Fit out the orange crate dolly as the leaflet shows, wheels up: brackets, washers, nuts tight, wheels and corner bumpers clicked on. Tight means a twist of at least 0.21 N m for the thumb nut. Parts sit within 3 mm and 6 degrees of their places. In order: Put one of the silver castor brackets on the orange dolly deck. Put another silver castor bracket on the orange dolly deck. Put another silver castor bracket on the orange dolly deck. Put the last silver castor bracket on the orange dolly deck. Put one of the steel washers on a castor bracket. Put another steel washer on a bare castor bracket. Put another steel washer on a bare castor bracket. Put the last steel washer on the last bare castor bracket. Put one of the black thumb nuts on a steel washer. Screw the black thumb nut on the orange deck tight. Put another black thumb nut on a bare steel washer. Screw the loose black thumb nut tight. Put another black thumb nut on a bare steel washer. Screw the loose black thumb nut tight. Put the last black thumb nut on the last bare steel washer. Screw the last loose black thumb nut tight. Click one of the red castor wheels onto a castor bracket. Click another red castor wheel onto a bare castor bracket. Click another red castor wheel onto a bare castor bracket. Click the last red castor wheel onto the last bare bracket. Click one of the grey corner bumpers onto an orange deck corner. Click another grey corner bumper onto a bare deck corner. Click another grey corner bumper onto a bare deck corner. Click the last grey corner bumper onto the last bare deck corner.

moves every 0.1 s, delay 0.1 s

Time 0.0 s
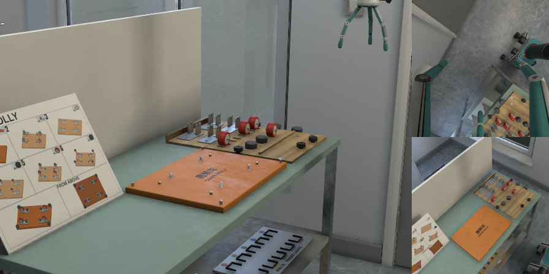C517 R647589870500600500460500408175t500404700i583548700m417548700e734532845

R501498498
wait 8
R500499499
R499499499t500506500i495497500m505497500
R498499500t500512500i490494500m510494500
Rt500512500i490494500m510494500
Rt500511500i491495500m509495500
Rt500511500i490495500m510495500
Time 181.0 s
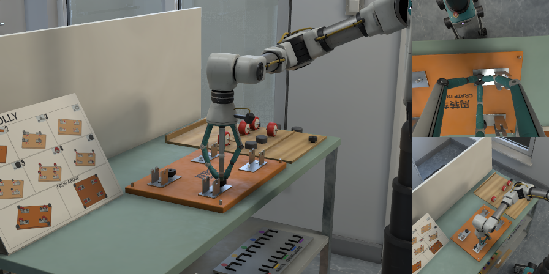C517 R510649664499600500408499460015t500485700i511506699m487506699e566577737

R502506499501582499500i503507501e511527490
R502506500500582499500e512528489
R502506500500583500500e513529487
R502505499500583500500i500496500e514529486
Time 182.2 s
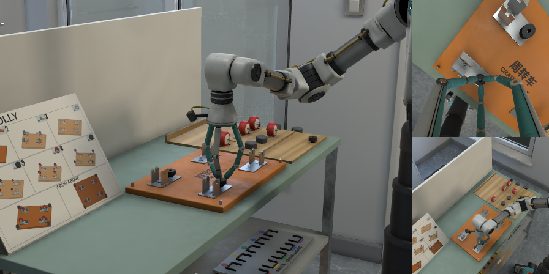C517 R510649665500600500527500596016t500485699i512508699m489508699e575597725

Rm496497502
R501504498t500501500
R501500498t500501501
R501495498500497500500m496496503
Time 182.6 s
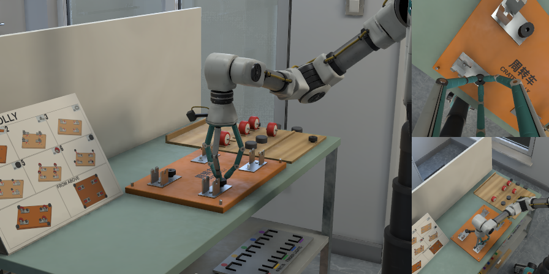C517 R510649665500600500529500596016t500485699i512508699m489508699e575598725

R501495498500477500500m495496502
R501496499500455500500
R501497499500437500500m501501499e490476519
R501498500500428500500m503503498
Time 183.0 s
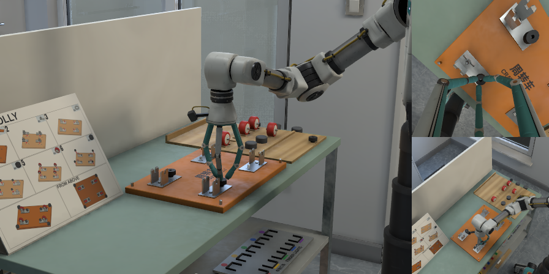C517 R510648664501600500509500600017t500486700i512508699m484504701e574596726

R501498500500425500500
R501498499499424500500
R501499499499423500500m501500500
R501499499500423500500e491474514
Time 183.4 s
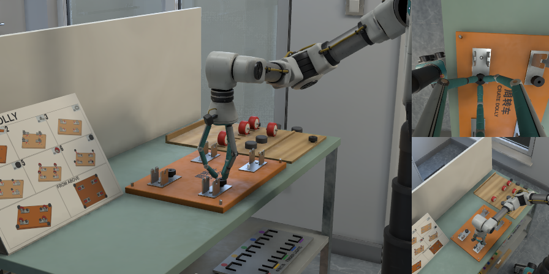C517 R510648664500600501435499576016t500486700i512508699m487507699e570588732

R501499499500423500500
R501499499500423500500
R501499499500423499500
R500499499500423500500
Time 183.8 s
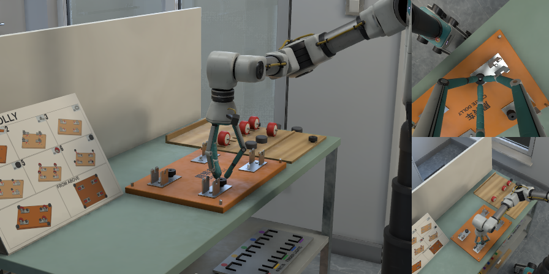C517 R510648664499600500400499501015t500486700i512508699m488507699e568580736

R501499499500423500500e492477508
R500499499500423500500
R501499499500423500500
R501499499500423500500
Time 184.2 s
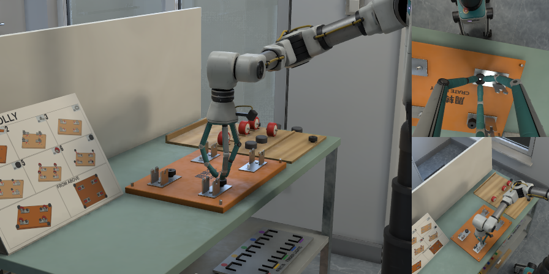C517 R510648664499600500433499426015t500486700i512508699m488507699e565573738

R501499499500423500500
R501498499500423500500
R501499499501423500500e494480503
R500499499500423500500
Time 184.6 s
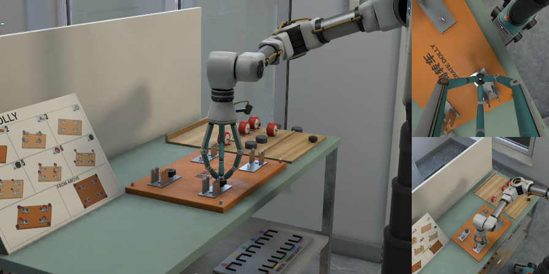C517 R511648664500600499511499401015t500486700i512508699m488507699e563567740

R501499499500423500500
R500499498500423500500
R501499498500423500500
R501500498500427500500
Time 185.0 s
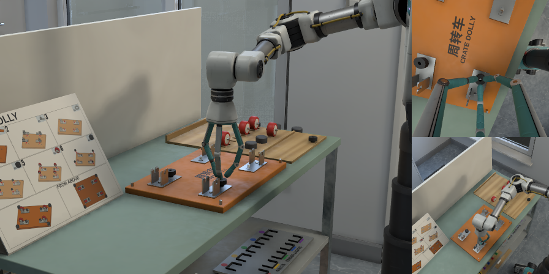C517 R510648664500600499582499442015t500486700i512508699m488507699e561561740

R500504499500447500500e497490500
R501508499500473500500
R501508500500511500500
R501505500500543500500
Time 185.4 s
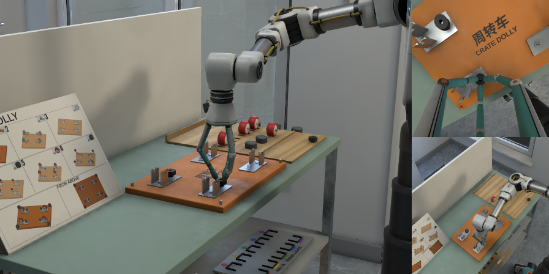C517 R511649664501600500600499503016t500486700i512508699m488507699e560558739

R500505500500564500500t500499500
R500505500500574500500m499500501
R501505500501578500500
R501505500501579500500i499501501m498499501e507519499
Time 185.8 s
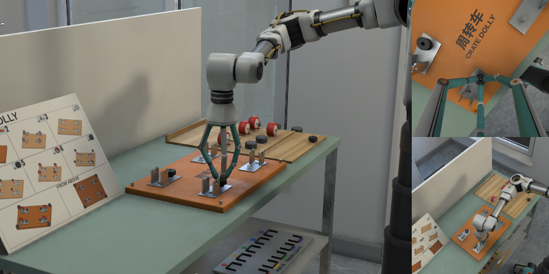C517 R510649664500600499587499451015t500486700i513507699m489508699e561562740

R501505500501580500500t500499499e507519499
R501505500500580500500e507520498
R501505500500580500500i499502502e508522498
R501505500500580500500t500500501e508522497
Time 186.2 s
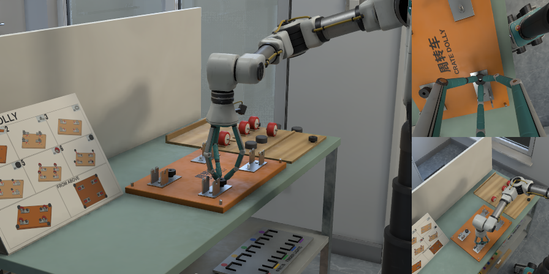C517 R510649664499600499520500402016t500485699i513506699m488507699e563567739

R501505500500580499500
R501506500500580499500i500504502
R501506500500580499500t500501500m498500501
R501506500501580499500i501505502
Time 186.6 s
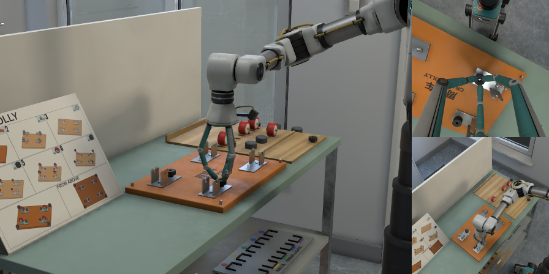C517 R510649664499600499439499421015t500485700i511505699m487507699e565574738

R502506500501580499500e509524492
R502506500501580499500i502505502
R502506500501580500500i502506502
R502505500501576500500t500498500i505507502m498501502
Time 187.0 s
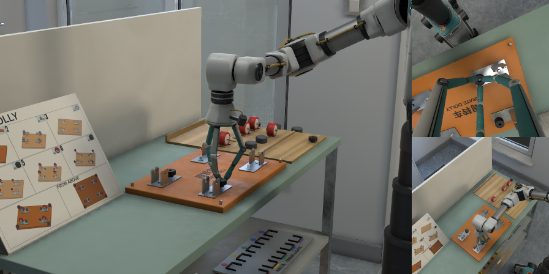C517 R510649664500600500400500495015t500485700i511506699m487507699e568581735

R502500500500556500500t500493500i510510502m493504502
R502496500i512511502m492504502
R501495500i507504500m490503501
R501494499500506500500i500497499m498501499
